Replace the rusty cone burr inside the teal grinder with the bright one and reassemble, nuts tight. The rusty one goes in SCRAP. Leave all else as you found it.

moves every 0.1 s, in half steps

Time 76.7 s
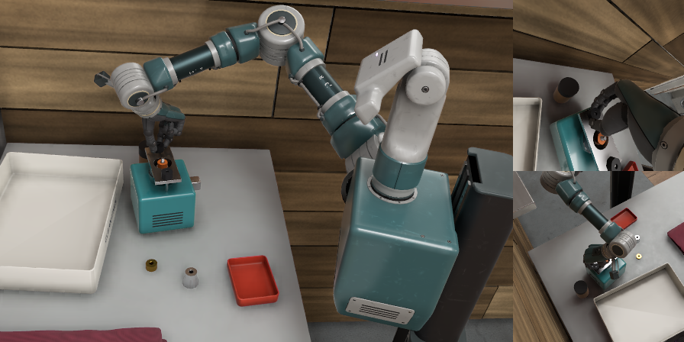C537 R463695534500600500552500585017t515525625i524557626m507557625r490543556l478541551e525625535

R497502497500384503500e571522560
R497502497497384503500e580548570
R499502496498386504500e590560572
R499500493498386504500
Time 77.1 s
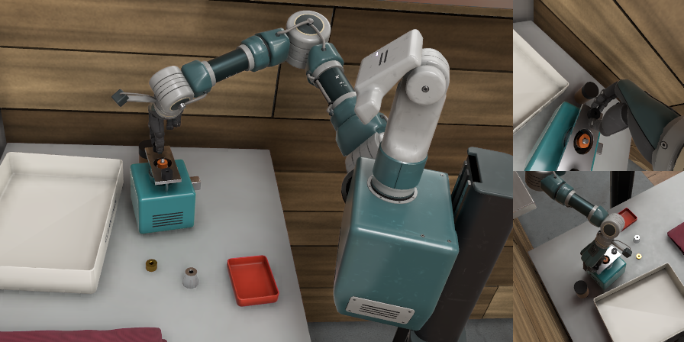C537 R462695534500600500468500595017t516525625i524557626m507557625r490543556l478541551e540631548

R499500493498386504500
R500500492498386504500t500513497i499493498m499495498
R502500490498388504500t500503500i500498500m500499500
R502498490498398504500t500499500i500501500m500501500
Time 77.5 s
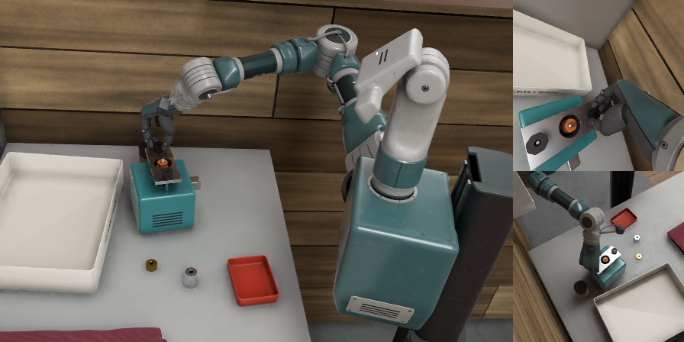C537 R461695534500600500416500554018t516525625i524558626m506558626r490543556l478541551e558640556

R502498493500436503500t500498500
R502500493500484503500t500497499i499501499m500501499
R503500494500542500500t500497500i499502500m500502500
R504500496499586499500t500494500i500509499m500510500r500499502l500499501
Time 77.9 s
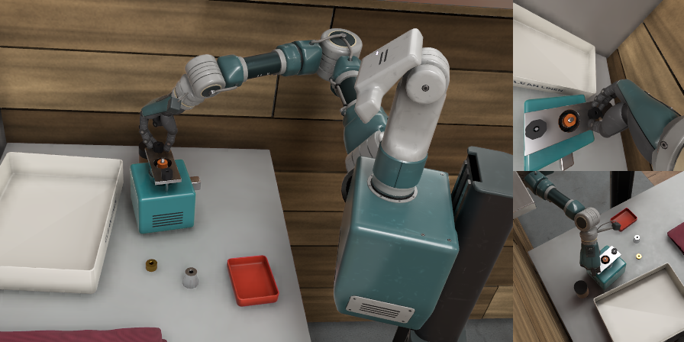C537 R461695534500600500408500538024t516522624i524561626m507561626r490543556l478541551e561642557

R504500499499610499500t500498500i499511499m500512499r500500504l501497503
R503500500501614499500t500501500i500509499r500499504l500498505
R503498500501616499500t500505500i500503500m500503500r500497504l500499503
R503498497501616499500i500499500m500499500r500497504l500500502e405468452
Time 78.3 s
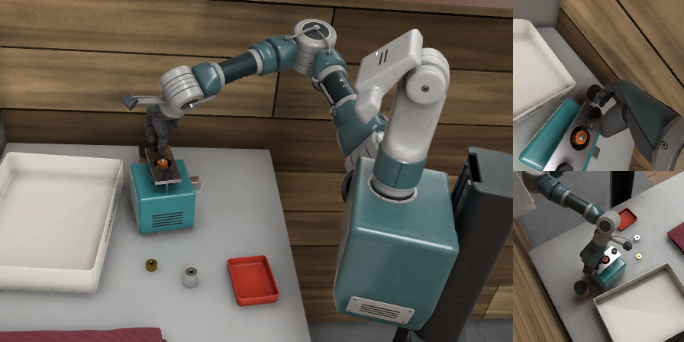C537 R462695533499600500469500595034t516522625i524571625m507572625r490540561l478539555e545636551

R503498497501616499500i500498500m500498500r500499505l501500502
R504498499503614497500m500498500e415486448
R503498497503614497500r500500502l500500502
R501498499501614499500r500500501l500500502e432498452
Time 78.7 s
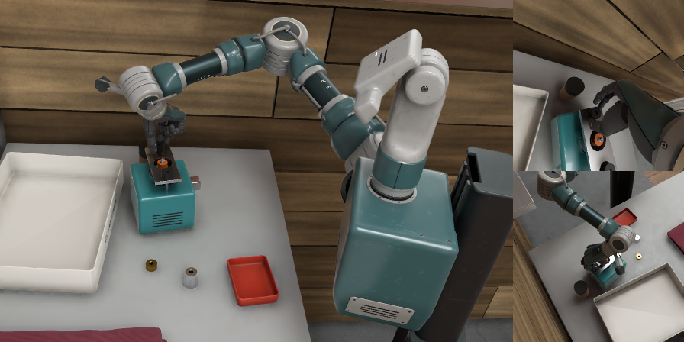C537 R462695533500600500536500593031t516524625i523570625m507569625r490540565l479539558e528633542

R501498499501614499500e442492450
R501498499501614499500e450496456
R503498497501612499500l500500501e458500462
R503500497501612499500e465504469
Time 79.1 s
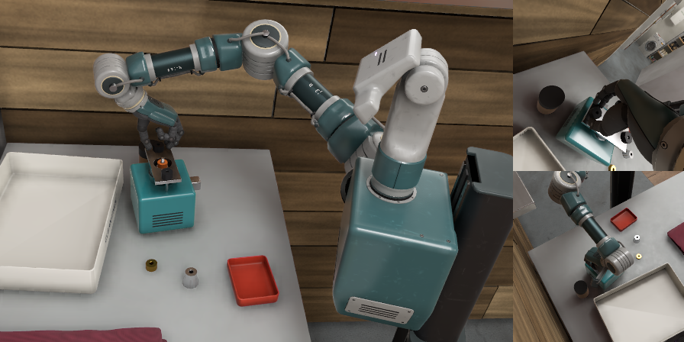C537 R462695533500600501591500541030t516524625i523570625m507569625r490540566l479539559e518632533

R503500497501612499500e476506478
R502498496500614500500
R502498496500612500500
R503498497500612500500
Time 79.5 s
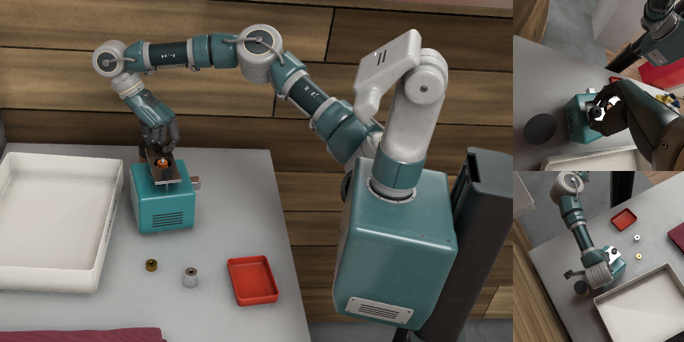C537 R462695533501600501590500456030t516524625i523570625m507569625r490540566l478539560e516634532

R503498497500612500500
R502498496500614500500
R502498496500614500500e575516561
R503498494500612500500t499504500i500497500m500497500
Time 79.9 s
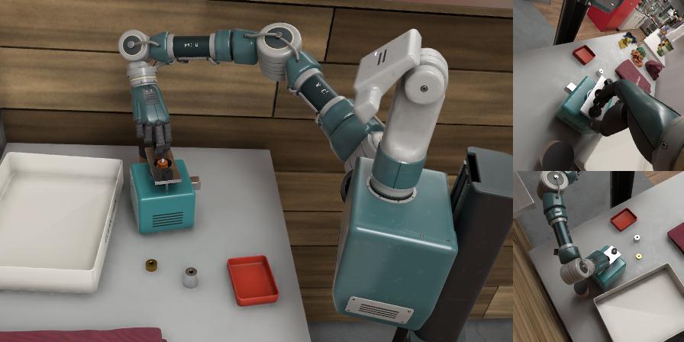C537 R462695533501600500533500405030t516524625i523569625m507569625r490540566l478539560e527637542

R503498494500612500500t499505500i500496500m500495500e600524565
R502496493500612500500t500505500i500496500
R500498494500614500500t500505500i500496500m500495500
R499498493500602503500t501500500i500496500m500495500e592522536
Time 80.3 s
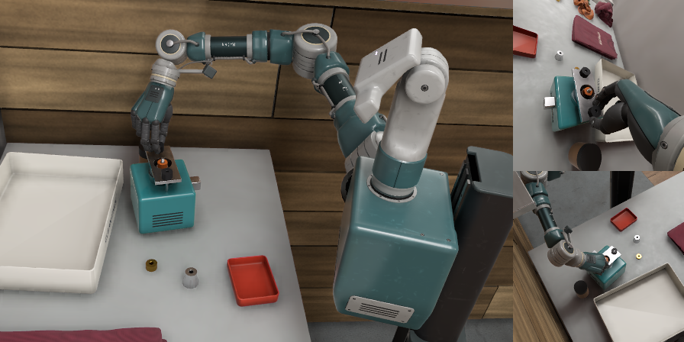C537 R462695533502600500466500406021t514528625i524565625m507564625r490540566l478539560e547639553

R500498492500564503500i500495500m500495500
R502498493500526503500t502500499i500495500m500501500
Rt501504499i500499500m500499499
Rt501512497i500499499m500496498r500500499l500500499
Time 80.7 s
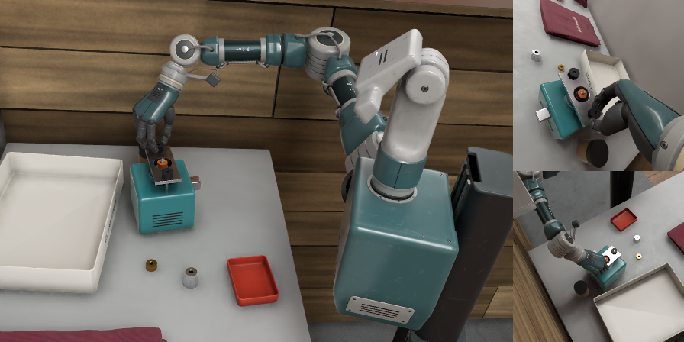C537 R462695532500600499440499420022t514525625i524561626m507562625r490540566l478539560e555642556

Rt501516496i499498498m499494498r500500497l501500497
R503498497501472501500t501513497i499498499m499496499
R502498496501430501500t501513497i499497499m500496499r500500497l501501497
R502498496501398501500t501514497i499494499m500494498r500500497l501501497
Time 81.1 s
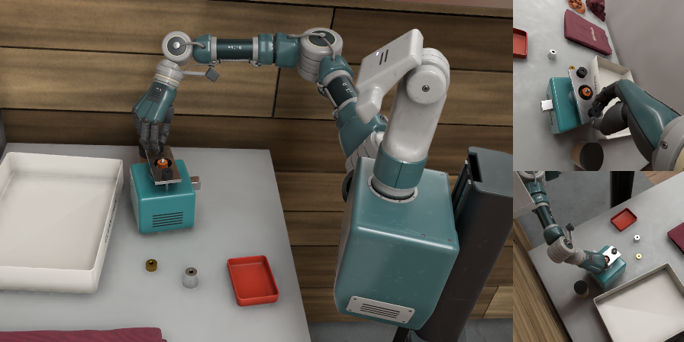C537 R462695533500600499457499410019t515528624i523562625m506561625r490540563l479539557e550642555

R503498494500388500500
R504498496500386500500t500516496i499493498m500493497r500500497l500500498
R506500497501386501500t500518495i499492498r500500497l500500498
R507500499501386501500t500519494i499492497m500492496l500500498e407498443
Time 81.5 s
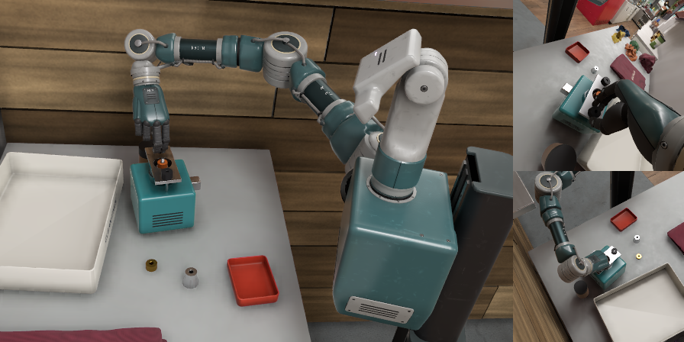C537 R462695532500600499541499409018t515528625i523562625m506560625r491540559l479540553e531643546

R506500500501384501500r499501498l500501498
R506500500501388499500e434474439
R506502500501396499500e449454441
R506500503503398500500t501518495i499493498r500501499l500501499e466448450
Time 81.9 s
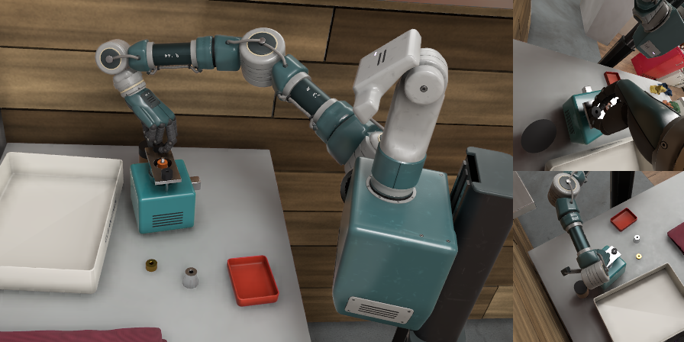C537 R462695532500600500592500461018t513528624i524561625m506561625r490541557l479541552e518637535

R506500503501394501500t502516495i499494498m499492497
R506500503500388500500t502516496r500501499
R503502503500386500500t502514497i499496499m500494498r500501499e509470495
R503502503499386501500t503517496i499496499m500494498
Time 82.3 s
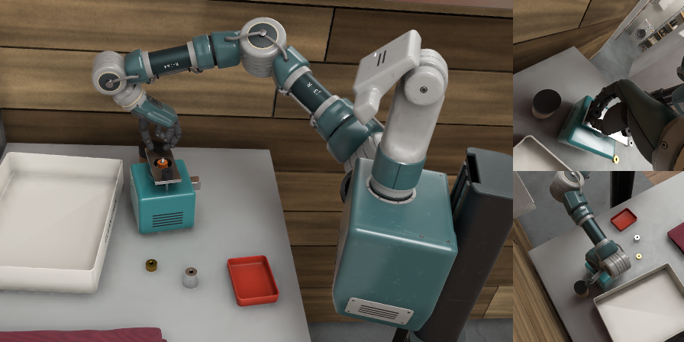C537 R463695533500600500593499536018t512527625i523560625m506560625r490542556l478542551e517630531

R503500503499388501500t503519495i499495499m500493497r500502499
R503502503499388501500t503520494
R500502503500388503500e552476531
R500502500500386503500e560494543
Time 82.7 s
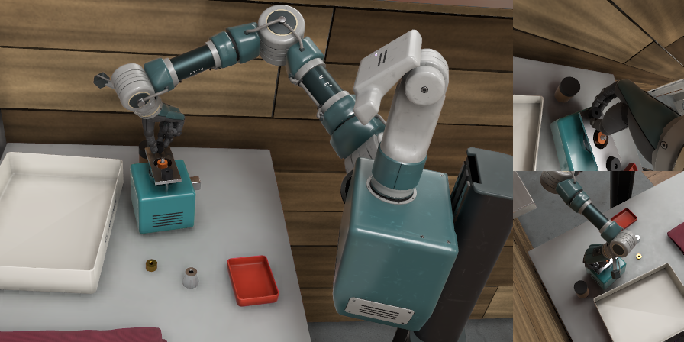C537 R462695533500600500542500591018t513527625i523560625m506559624r490543556l478542551e526624536

R500502500500386503500e571518557
R499502499499386501500e582548571
R499500499497386503500e590562572
R499500499498386504500
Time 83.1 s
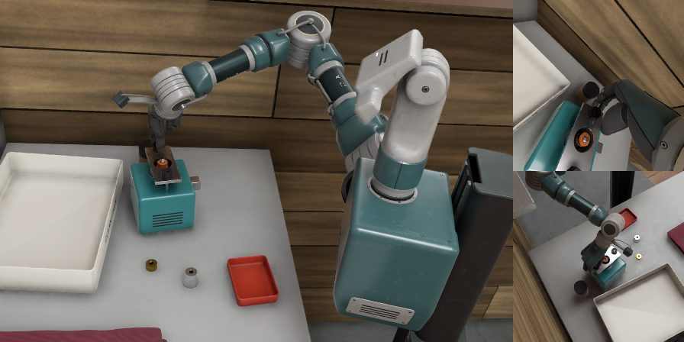C537 R462695533501600500475500597018t514527625i523560625m506560624r490543556l478542551e541631548

R500500497498386504500
R499500496498388504500t501512497i500497499m500496499
R497498494498390504500t500502500i500499500m500499500
R497498494498404504500t500499500i500501500m500501500
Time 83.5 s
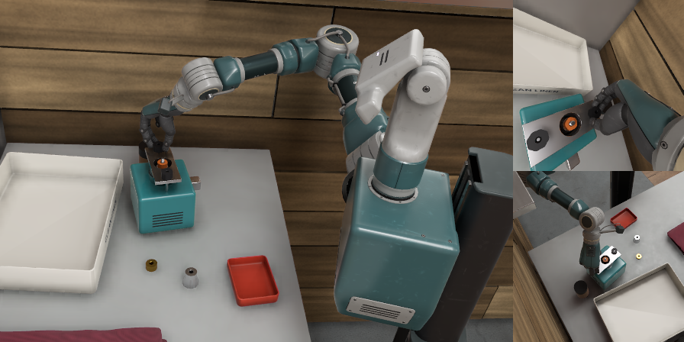C537 R462695534501600500415500552019t514527625i524561625m506560625r490543556l478542551e558640556

R499498496498440504500t500498500m500501500
R502498496499490501500t500498500i500502500m500502500
R503498497500548500500t500498500i500503500m500503500
R503498497500590500500t500497500i500506500m500507500r500498502l500499501
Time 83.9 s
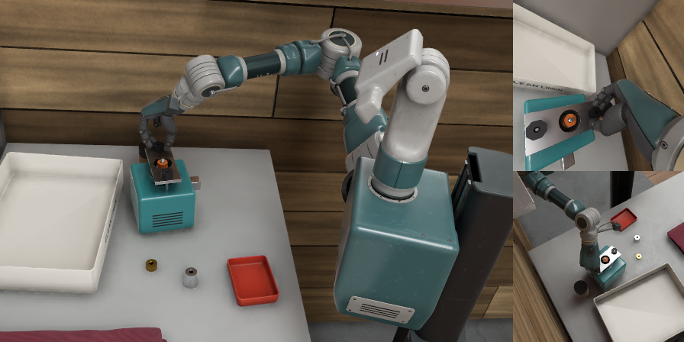C537 R462695533500600500408500540024t514524625i524563625m506563625r490543556l478542551e561642557

R503498497500610500500t500499499m500507500r500499504l500499503
R504498499501614499500t501501499i500504500r500498507l501497504
R504498502501616499500l501499505
R503498500503616497500t501501500r500500504e404468451
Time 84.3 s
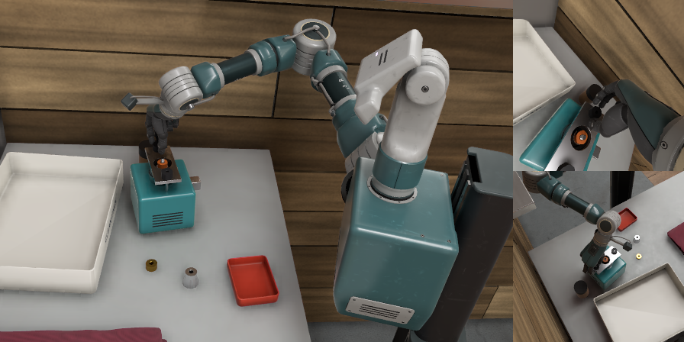C537 R462695533499600500470500595030t515524624i524569625m506569625r490541563l479539556e545636551

R501498499503616497500r500500502l500499503
R503496497503616497500r500500502l500500502
R503498497501614499500l500500502e426496451
R504498499501614499500r500499502e436496453
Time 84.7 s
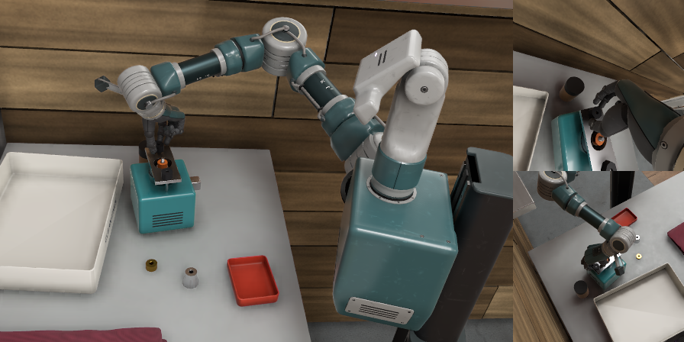C537 R462695533500600500538500593030t515524624i524569625m506569625r490541565l479539558e528633541

R504498499501614499500l500500501e443490452
R503498497501614499500
R500498497501612499500e458502462
R503500497500612497500e465502467
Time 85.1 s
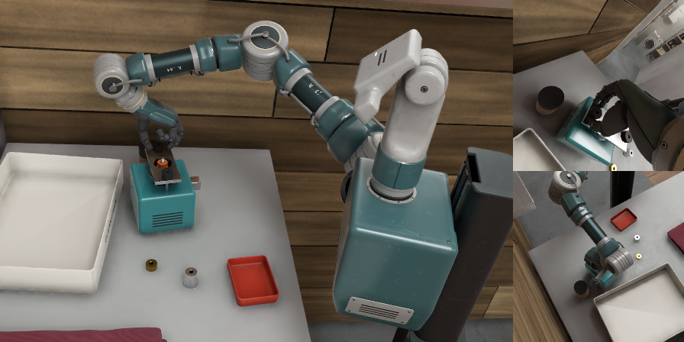C537 R462695533500600501592499539030t515524624i524569625m506569625r490540566l478539559e518633533

R501496499501612499500e478502477
R502496496500612500500
R502498496500612500500
R503500497500614500500
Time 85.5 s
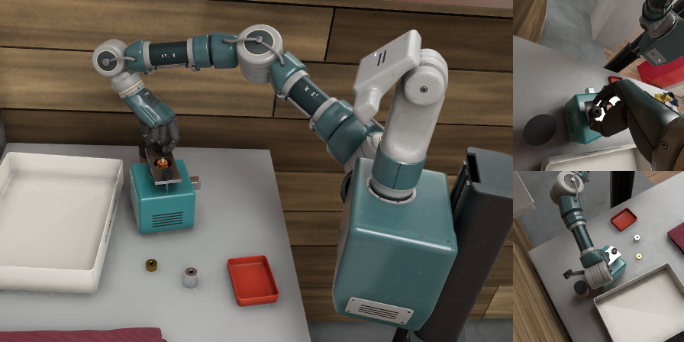C537 R462695533501600500589499454030t515524624i524569625m506569625r490540566l478539559e516635532

R503500497500614500500
R502498496500612500500
R503496494500612500500e576516563
R502496493500612500500t500503500i500497500m500497500
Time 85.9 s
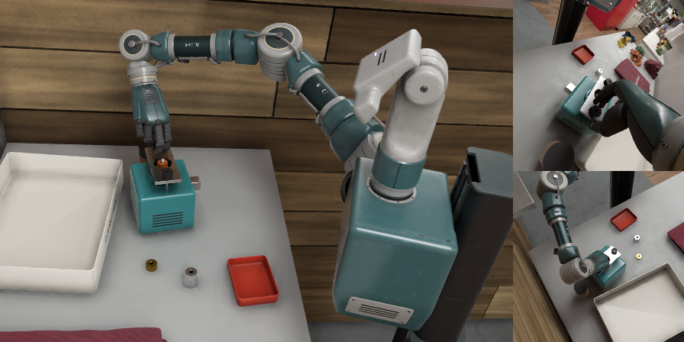C537 R462695533501600500531500405030t515524624i524569625m506569625r490540566l478539559e527637542

R503498494500614500500t500504500i500496500m500496500e600524565
R500498494500614500500t500504500i500496500
R500498494500612500500t500504500i500495500m500496500e605520546
R499496493500598503500t500504500i500496500m500496500e591520535
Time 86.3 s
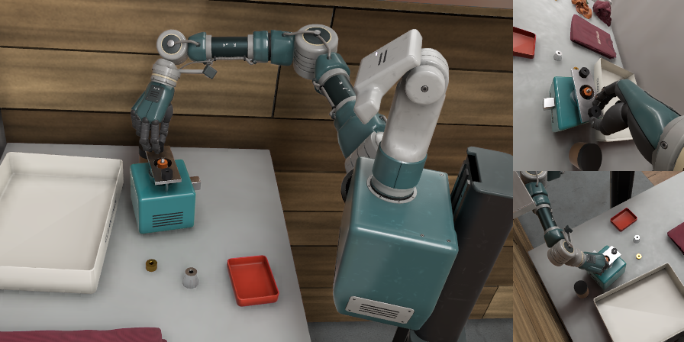C537 R462695533502600499456500410022t514527624i524564625m506564625r490540566l478539559e548640553

R499498493500560503500t500499500i500499500m500496500
Ri500501500m500496501
R500498494m500496501
R503498494501500501500i500501500m500495500
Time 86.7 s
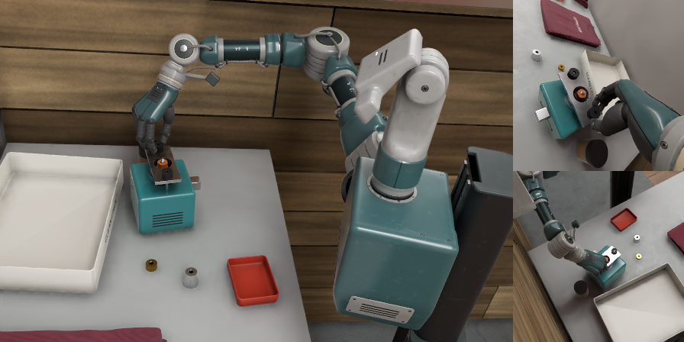C537 R461695532500600499441499420022t513525625i524564625m506560626r490540566l478539559e554642556

R504498496m500494500
Rt502503500i500499500m500499499
R503498497500498500500t502510498i499496499m500497498r500500499l501500499
R503500497500468500500t503517496i499493498m500494496r500500497l501500497
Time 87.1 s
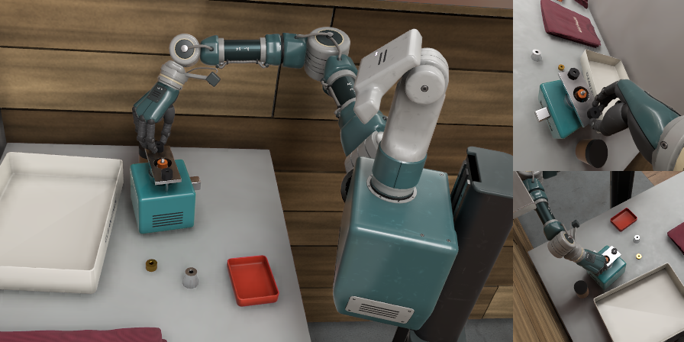C537 R461695532500600499441499420021t513525625i524563625m506559626r490540566l479539559e555642556

R504500496501428501500t503520495i499492498m500491496
R504500496501396501500i499493498r500500497l501500497
R506498494501386501500i499492498m500490496r500500497l501500498
R507500496500386500500l500500498
